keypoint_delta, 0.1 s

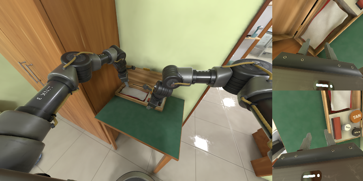R 93 485 404, -19 93 30, 42 -20 89, 44. L -73 462 623, 18 95 24, 6 23 -97, 50. Base. Camera 616, 0 66 75, 100 0 0

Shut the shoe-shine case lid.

R521490456501502480506506492 L515484505526494490500499503 B500500500
